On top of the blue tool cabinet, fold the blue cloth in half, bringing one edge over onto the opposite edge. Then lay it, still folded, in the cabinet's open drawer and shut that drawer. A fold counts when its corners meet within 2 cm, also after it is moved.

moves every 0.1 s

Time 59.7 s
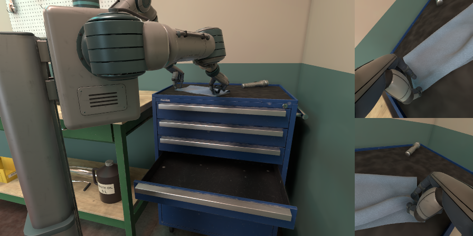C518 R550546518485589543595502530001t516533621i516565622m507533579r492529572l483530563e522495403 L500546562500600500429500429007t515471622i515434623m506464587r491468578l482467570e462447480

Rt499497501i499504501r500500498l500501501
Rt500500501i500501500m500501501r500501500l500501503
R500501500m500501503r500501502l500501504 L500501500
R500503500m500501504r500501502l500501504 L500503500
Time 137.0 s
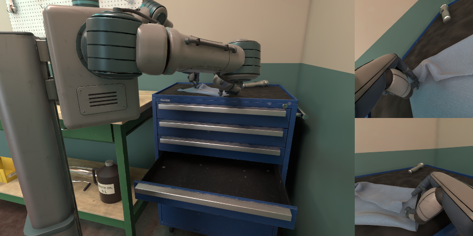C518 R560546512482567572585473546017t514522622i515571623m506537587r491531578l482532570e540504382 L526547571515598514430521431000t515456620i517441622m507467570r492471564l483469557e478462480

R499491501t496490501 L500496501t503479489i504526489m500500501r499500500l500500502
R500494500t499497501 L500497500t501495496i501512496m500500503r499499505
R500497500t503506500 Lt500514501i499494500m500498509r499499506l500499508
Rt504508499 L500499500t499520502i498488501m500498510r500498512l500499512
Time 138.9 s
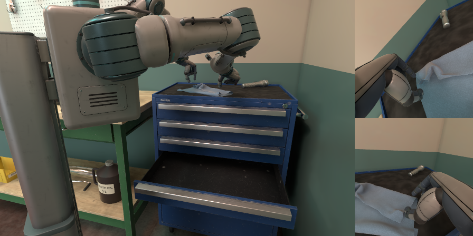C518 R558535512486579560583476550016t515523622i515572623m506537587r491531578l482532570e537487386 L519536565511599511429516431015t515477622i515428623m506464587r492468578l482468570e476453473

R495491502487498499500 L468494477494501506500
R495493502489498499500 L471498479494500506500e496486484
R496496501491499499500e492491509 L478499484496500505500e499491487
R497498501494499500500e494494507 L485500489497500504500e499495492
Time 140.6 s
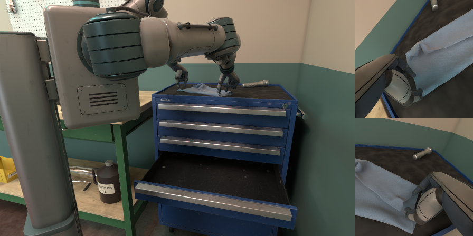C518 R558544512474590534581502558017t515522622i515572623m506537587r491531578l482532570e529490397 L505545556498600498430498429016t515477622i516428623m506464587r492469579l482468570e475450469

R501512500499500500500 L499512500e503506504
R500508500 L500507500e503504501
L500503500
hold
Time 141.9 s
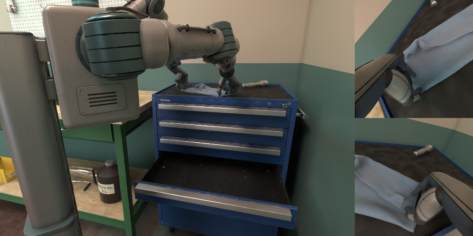C518 R558548512475591534581501558017t516523622i515573623m506537587r491531578l482532570e528493398 L505548556499600499430499429009t516471621i516431622m506464585r492469577l482468569e476452471

L500506500m500502496r500501496
Lt500494499i500507499m500502496r500501496l502501496
Rt498499501i499500499 Lt500501501i500499500m500502496r500501496l501501496
L500506501500500500500t500504502i500496501m501501496r500501496
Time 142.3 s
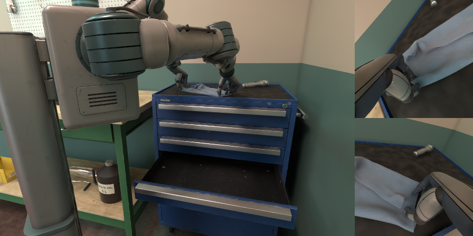C518 R558548512474591534581501558017t516523622i515573623m506537587r491531578l482532570e528493398 L505548556499600499430499429000t516463619i516440621m506467580r492470573l483470564e476452471

Lt499505502i499495501m501501496r500501496l501500497
Rt499500500 Lt499505502i499494502r500500496l500499499
Rt499507499i501493500m500499498r500500498l501500499 Li499493502m500500499r500500498l500499501
Rt500515496i502485498m500498496r500499496l501499496 Li499494501m499499502r500499500l500499503
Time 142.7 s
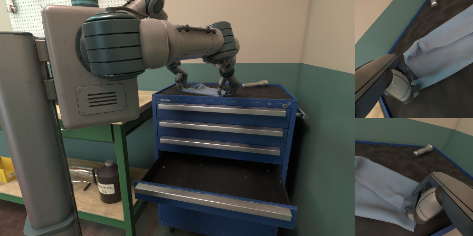C518 R558548512474591534581501558012t516525621i515570623m506536586r491531578l482532569e528493398 L505548556500600500430500429000t515466620i516438622m507467577r492471570l483469562e476452471

Rt501522493i503478496m500498496l502499496 Lt500502501i499496500m499499503r500499502l500499504
Rt501516495i502485497m500498496r500499496l502499496 Lm500499504r499499503l500499505
Rt500506499i501494499m500498496r500499496l502500496 Lm500499504r499500503
Rt499499501i499502501m500498496r500499496l501500496 Ll500500504
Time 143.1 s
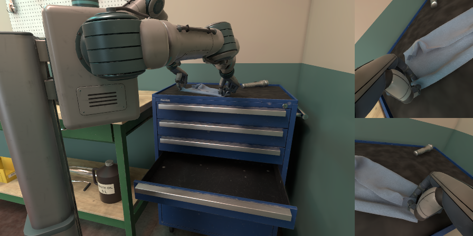C518 R558548512475591534581501558000t517540618i517556620m506534581r492530573l483531564e528493398 L505548556499600500430499429000t515466620i516437622m507466582r491470574l483469566e476452471

Rt499497502i499504501m500499496r500499496l501499496 Lt500502501m500499502r500500501
Rt499499501i499502501m501499496r500499496l500500497 Lt500500501i500499501m500499502
R501505501t501509497i501492498m501499496r500499496 Lt501491498i501508499m500500499r500500499l501499500
Rt502519492i503481493m500499496r500499496 Lt502482493i503519495m500501496r500501496l501500498
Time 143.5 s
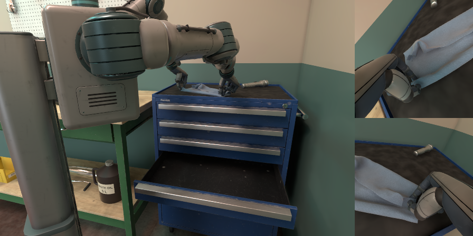C518 R558548512475591534581501558000t516540619i517555621m507532576r492529569l483531560e528493398 L505548556499600500430499429000t516462620i516440622m507465583r491470576l483469567e476452471

Rt503525489i505475489m500500496r500500496l500500498 L501506501t503476488i504526490l501501496
R501506502t502527489i504475488m500500497r500500496 Lt503477489i505524489m500501496r500501496l501501496
R500505502i503474487m500500497 L500506500i504524489m500501496r500501496l501500496
Rt502526488m500500497r500500497l501500499 Lm500501496r500501496l501500496
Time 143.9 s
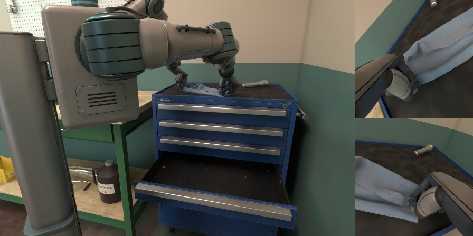C518 R557548512474591534581501558000t516543620i517557621m507532572r492528566l483531558e528493398 L505548556500600500430500429000t516458619i517443621m507466578r492471571l483469562e476452471

Rr500500497 Lm500501496r500501496
R502507501 Lt503478489m500501496r500501496l501500497
Rm500500499 Lm500501496r500500496
R502506501 L500507502i505526489m500501496r500500496l500500498
Lt503478489m500500496
R501506501 Li505526488r500500497
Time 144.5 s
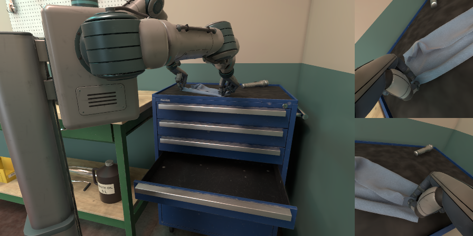C518 R557548512474591534581501558000t516543620i517558621m507532570r492528565l483531557e528493398 L505548556500600500430500429000t516457619i517443621m507468571r492472566l483470557e476452471

Lt503475488i505528487r500500497
L500506501l501499500
Lr500499498
hold
hold
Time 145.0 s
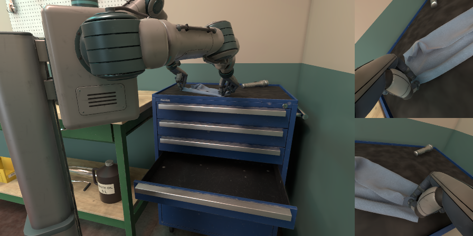C518 R557548512475591534581501558000t516543620i517558621m507532570r492528565l483531557e528493398 L505548556500600500430500429000t516456620i517442621m507467570r492471564l483469556e476452471

R499498500 L501498501
R496488498 L501489501500501500500
R494478497t503521490i505474489 L501479501501501499500
R492472495t501513495i503482494m500500499r500500498 L499472499501500498500
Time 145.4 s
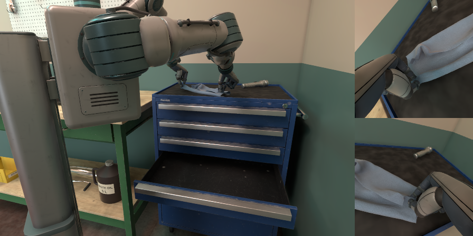C518 R556542511475591533581502558000t516544620i516558621m507532570r492528565l483531557e530488395 L506542556500600500429500430000t516456620i517442622m507467570r492471564l483469556e475450470

R490470494t501509497i503486496 L499469498502500498500e496489488
R492472495 L499472500e498491488
R495479497500500501500 L501480501501500499500e498493491
R497486499t501512495i501487495 L501487501
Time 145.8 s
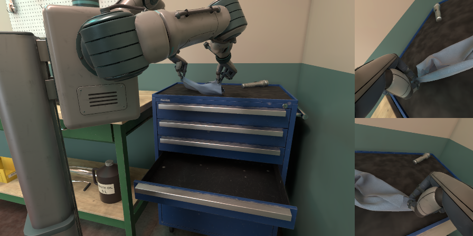C518 R553531509474591533581502558000t516541621i519556621m507532569r492528564l483531556e531480392 L505531556502600502429503429000t516456620i517442622m507467570r492471564l483469556e473445465

R498493499t501513495i501487495 L500493500
hold
Ri501486495
hold
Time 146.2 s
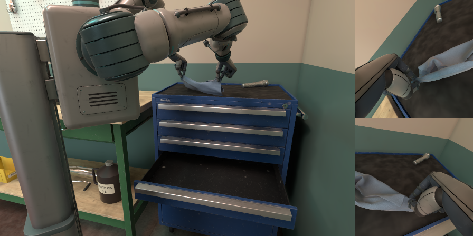C518 R552530508474591533581502558000t515542621i517557621m507532569r492528564l483531556e531479392 L505530556502600502429503429000t516456620i517442622m507467570r492471564l483469556e473445464

hold
hold
hold
hold
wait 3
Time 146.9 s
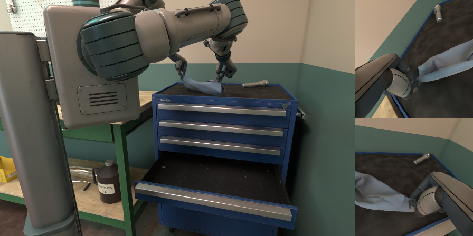C518 R552530509474591533581502558000t515542621i517557621m507532569r492528564l483531556e531479392 L505530556502600502429503429000t516456620i517442622m507467570r492471564l483469556e473445464

R500501497500498500500 L496502493499498500500
R500502493500496499500 L491503484498495501500
R500503487501494499500e512503485 L487503474498492502500
R500504484501492500500 L484504467497491502500
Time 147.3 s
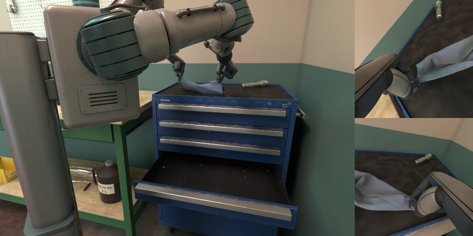C518 R552531505473591532577501564000t515542621i517557621m507532569r492528564l483531556e534479388 L502532548501600500435501424000t516456620i517442622m507467570r492471564l483469556e473443458

R500506482501491500500 L482505464497489502500e495489470
R499506483501491499500 L481505464496489503500e489487473
R498505485500492499500 L483505467493491504500e490489478
R498504487500492500500 L486505469491492505500e493493482
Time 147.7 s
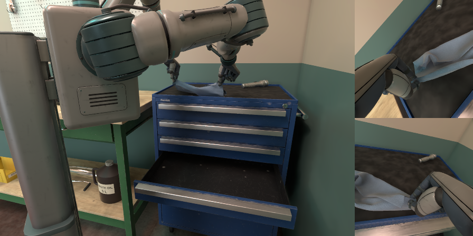C518 R552533498470591529568499573000t515542621i517557621m507532569r492528564l483531556e539481380 L495534532498600492448492415000t516456620i517442622m507467570r492471564l483469556e470438447

R498504488500493501500 L489505472490493506500e496496485
R499504488500493500500 L490505472488494507500e498498488
R499503488500493500500 L491504473487494507500e497498491
R499504488500493500500 L490504473488494507500e495496494
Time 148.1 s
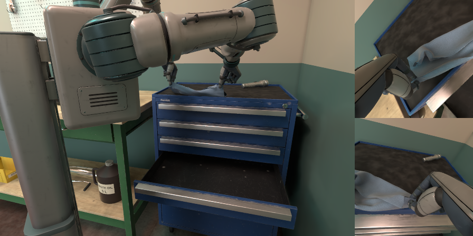C518 R551535492467591526560499580000t515542621i517557621m507532569r492528564l483531556e542484375 L491536519491596474457473414000t516456620i517442622m507467570r492471564l483469556e469436441

R498504488500493500500 L490503473488493506500e493495496
R498503489500494501500 L491504474488493506500e492495498
R498504490500495501500 L492504477490495506500e492495501
R499503492500495500500 L493503481492496505500e493495502
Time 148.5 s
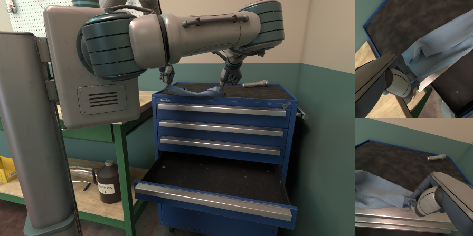C518 R551537488464590523553500585000t515542621i517557621m507532569r492528564l483531556e545487370 L487537508486590459468457416000t516456620i517442622m507467570r492471564l483469556e465434440

R499501494 L495501488494497503500e494496503
R499501497500498500500 L497501493496498502500e495498503
R500501499 L499501497t503476487e497499502
Le499499501
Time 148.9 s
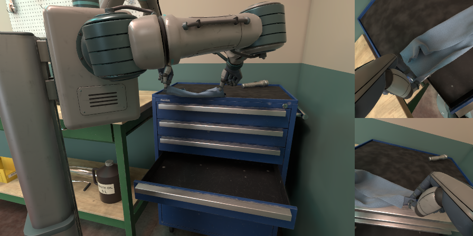C518 R550537486464591522551499586000t515542621i517557621m507532569r492528564l483531556e545488368 L486537505485588454471452417000t516456620i517442622m507467570r492471564l483469556e463433440

hold
hold
hold
R496499493499497500500
R493499486499494500500
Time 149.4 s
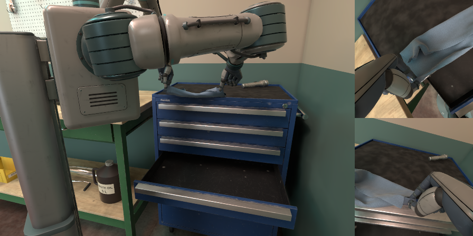C518 R550537485463591521549500587000t515542621i517557621m507532569r492528564l483531556e546488367 L486537505485588454471452417000t516456620i517442622m507467570r492471564l483469556e463433441

R491499480500491500500
R490500478500490500500
R492500481500492500500t502514494i503485494
R494500487500494501500t502517492i503482493
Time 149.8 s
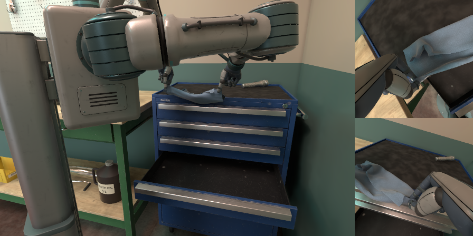C518 R546537476461591516538500592000t515542621i517556621m507532569r492528564l483531556e548489360 L486537505485588454471452417000t516456620i517442622m507467570r492471564l483469556e463433441

Rt501512495i502486495
R499500499t501512495
R500500500
hold
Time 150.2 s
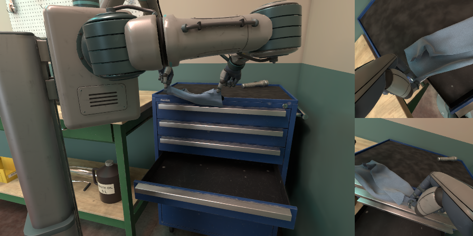C518 R545537475460591515535500593000t515542621i517557621m507532569r492528564l483531556e548489358 L486537505485588454471452417000t516456620i517442622m507467570r492471564l483469556e463433441

hold
hold
hold
hold
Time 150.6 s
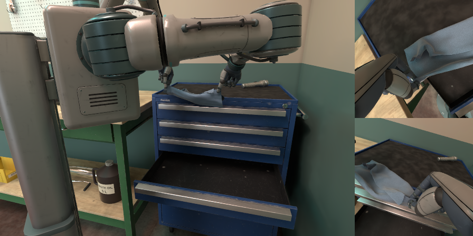C518 R546537475460591515536500593000t515542621i517557621m507532569r492528564l483531556e548489358 L486537505485588454471452417000t516456620i517442622m507467570r492471564l483469556e463433441

hold
hold
hold
hold
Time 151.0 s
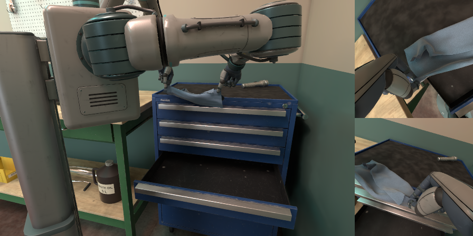C518 R546537475460591515536500593000t515542621i517557621m507532569r492528564l483531556e548489358 L486537505485588454471452417000t516456620i517442622m507467570r492471564l483469556e463433441

hold
hold
hold
hold
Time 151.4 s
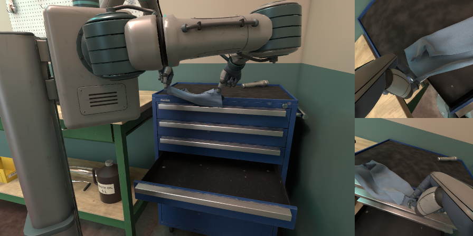C518 R546537475460591515536500593000t515542621i517557621m507532569r492528564l483531556e548489358 L486537505485588454471452417000t516456620i517442622m507467570r492471564l483469556e463433441

Le493496505
Le485492512
Le480491516
L499500500e479492517
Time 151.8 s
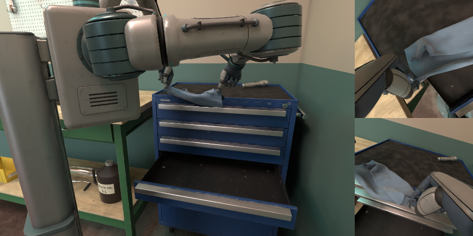C518 R546537475460591515536500593000t515542621i517557621m507532569r492528564l483531556e548489358 L486537505486588454471452417000t516456620i517442622m507467570r492471564l483469556e458430445

Le479493516
R502500503500501500500 L499500495499500502500
R505501509499502500500 L497500489499499505500e499499495
R507501514499503500500 L495501484498498507500e506501488
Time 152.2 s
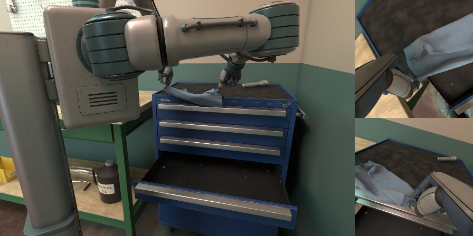C518 R546537477460591515537501593000t515542621i517557621m507532569r492528564l483531556e547489360 L485537503483587453473450418000t516456620i517442622m507467570r492471564l483469556e453428447

R509502517500504499500 L495501483497498509500e510503485
R508505516501504499500 L497504491500498507500e512504489
R506507513 L502506504504498501500e510504496
R505508511500502500500 L504508513506498498500e509504502
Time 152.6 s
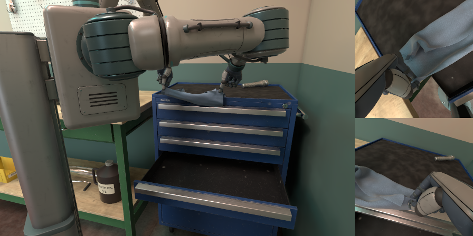C518 R549539483462591517541500591000t515542621i517557621m507532569r492528564l483531556e546490367 L485539499478585453480449417000t516456620i517442622m507467570r492471564l483469556e457430443

R504508511500502500500 L505509516506498498500
R505507512500502500500 L506507516507499497500
R505506514 L505505515507499496500
R505504515 L504502514508500496500
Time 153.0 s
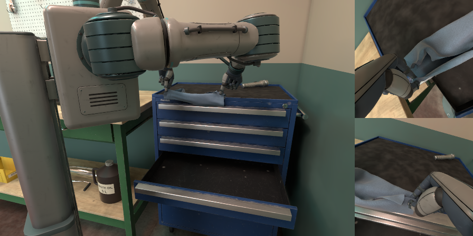C518 R551542489462591518543501590000t515542621i517557621m507532569r492528564l483531556e544492373 L487542506482590461480458412000t516456620i517442622m507467570r492471564l483469556e460431445

R505502517 L504501514509501496500
R505501516 L503500512508501496500
R504501513 L502500508506501497500
R503501508 L502499505504500498500
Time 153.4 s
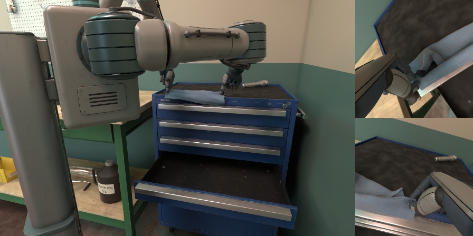C518 R553543496462591517543501590000t515542621i517557621m507532569r492528564l483531556e541494381 L488542512486595472476469408000t516456620i517442622m507467570r492471564l483469556e461431444

hold
hold
hold
hold
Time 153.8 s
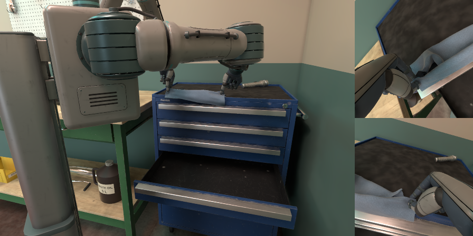C518 R553543496462591518543501590000t515542621i517557621m507532569r492528564l483531556e540495381 L488542512487596473476471407000t516456620i517442622m507467570r492471564l483469556e461431444

R501500504500501500500 L500501502503500498500
R502501507 L501501504506500497500
R503502510500502500500e494506512 L502500505509501495500e501501496
R506502513501503499500 L503500507512501494500e500500492
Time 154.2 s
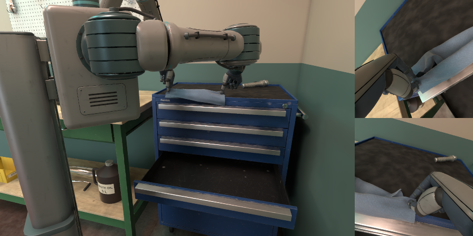C518 R554543499462591518545501589000t515542621i517557621m507532569r492528564l483531556e538496385 L489542514491598481475480405000t516456620i517442622m507467570r492471564l483469556e461431442

R506502515502503499500 L503501508512500494500
R506502517503503498500 L504501509510499495500
R507502520504504496500 L506501512507498497500
R508502522506505495500 L507501514504496498500
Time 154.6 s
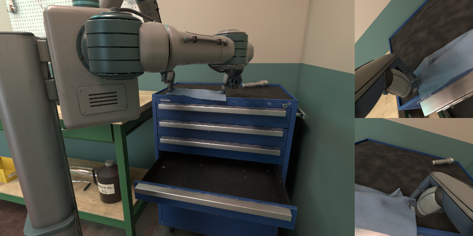C518 R557544506466591524549496587000t515542621i517557621m507532569r492528564l483531556e534498392 L491542519497600496475496403000t516456620i517442622m507467570r492471564l483469556e463432441

R508503523508505495500t502515494i503483494 L507501515502496498500
R508503522508505495500t503518492i504480493 L507501514502496498500
R506502518506504496500t503521490i504477491 L505501511502497499500
R504501513504503497500t504523488i505475489 L504500507502498500500
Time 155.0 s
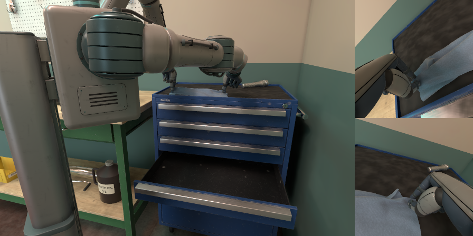C518 R560545516473590535554483583000t515542621i517556621m507532569r492528564l483531556e527501399 L494543525500600499481499402000t516456620i517442622m507467570r492471564l483469556e467435443

R502501507t503522489i504477490 L502500503
R501500502501501499500t502514494i503486495 L501500501
Rt501513495i502486495
Rt501513495
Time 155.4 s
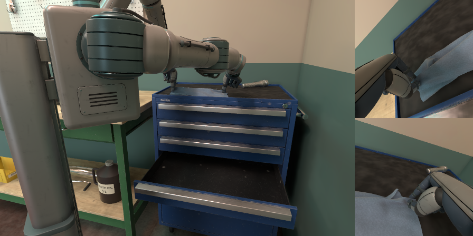C518 R560545518475589538555481581000t516542621i518556621m507532569r492528564l483531556e525501400 L494543526500600500481500402000t516456620i517442622m507467570r492471564l483469556e469436442

hold
hold
R500493497499499500500 L500491499498501500500
R500485493498498499500 L501480498495502500500
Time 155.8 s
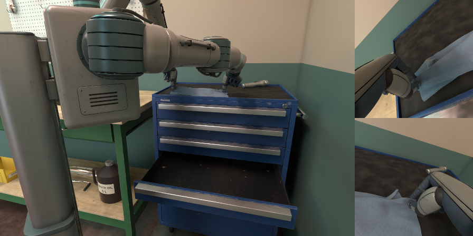C518 R561543517475590537554481582000t515542621i517556621m507532570r492528564l483531556e526500400 L494540526500600498480498402000t516456620i517442622m507467570r492471564l483469556e467435442

R499476489498496499500 L502468497492503500500
R498469486497495499500 L503460497489504501500
R498465484496495499500t502515494i503485495 L503455497488504501500
R498463484496495499500e511482487 L503452497487504501500
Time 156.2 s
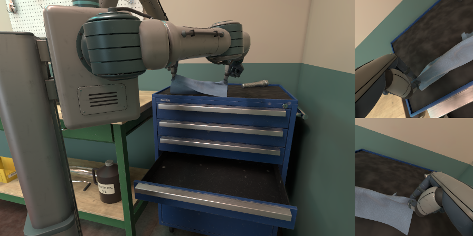C518 R560530511475592531548484586000t515542622i517556621m507532570r492528564l483531556e532492394 L495523524499598483475483405000t516456620i517442622m507467570r492471564l483469556e457429441

R499463484496495499500t502517492i503482493 L502452495487504501500
R499462484497496498500t502521490i502479491 L502453493487502500500
R498459483499497497500t502518492i502482493 L501453491487499498500e486497500
R498457482500498496500t501513494i501486495 L500453490486496497500e495500495
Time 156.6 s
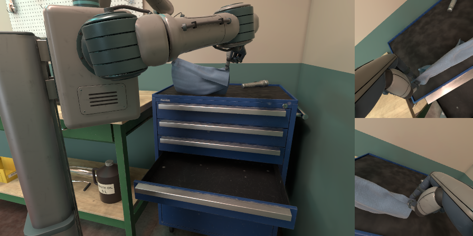C518 R560513504477594527543485589000t515542622i517556621m507532570r492528564l483531556e536484387 L496502520501594465474466410000t516456620i517442622m507467570r492471564l483469556e448426442

R498456482501498496500t502516493i503483494 L500454488486495496500e501501494
R498456482501498496500t502514494i503485495 L499455487486494496500e502500495
R497460480501498496500i500486495 L498458485486494496500e502500495
R495464478500499497500t501515494 L497463482486495496500e502501496
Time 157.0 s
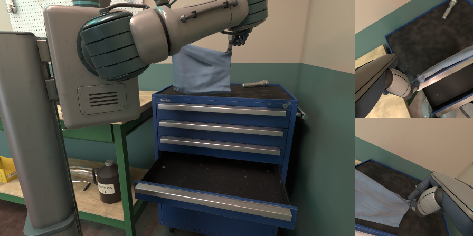C518 R559495495483594528540480590000t512542621i519553620m507533570r492528564l483531556e538475378 L495483513511584447478450416000t516456620i517442622m507467570r492471564l483469556e449426439

R495474478499498499500i499488495 L498474481488501502500e502501501
R496487481497498501500 L498487482491509508500e503500507
R498495482496497501500 L499496482492513511500
R497499482496497502500 L499500482493513511500
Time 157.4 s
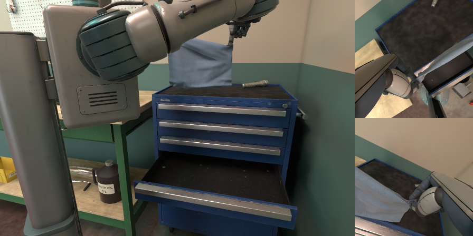C518 R557489486482595524537484592000t511542621i518554620m507533570r492528564l483531556e540470371 L494477504495577436475437426000t516456620i517442622m507467570r492471564l483469556e450426440

R495500480496498502500 L498501480494513510500
R494500478496498501500 L496501479494512510500
R495500481497498501500 L496502481495510509500
R497501486498498502500 L498502485495509507500
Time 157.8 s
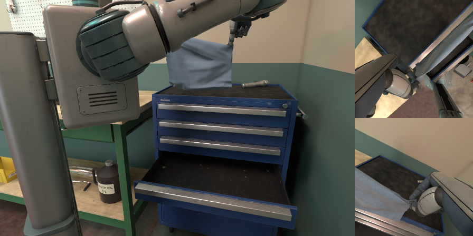C518 R555489478480596519535489593000t511542621i518554620m507533570r492528564l483531556e542469364 L492478496474570433473428436000t516456620i517442622m507467570r492471564l483469556e451427440

R498502492498498501500 L500502491497506505500
R500501496 L500501496498503503500
R499500498499500500500
hold
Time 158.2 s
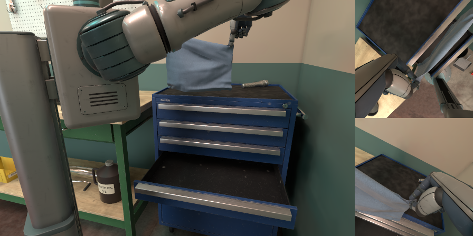C518 R555490476479596517534491594000t511542621i518554620m507533570r492528564l483531556e542469362 L492478494469567432473425439000t516456620i517442622m507467570r492471564l483469556e451427441

hold
hold
hold
hold
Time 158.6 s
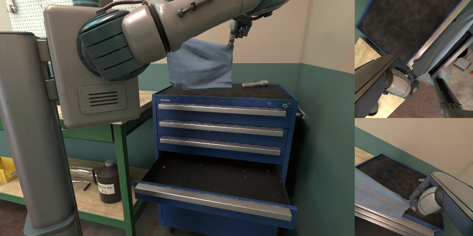C518 R555490476479596517534491594000t511542621i518554620m507533570r492528564l483531556e542469362 L492478494469567432473425439000t516456620i517442622m507467570r492471564l483469556e451427441

hold
hold
hold
hold
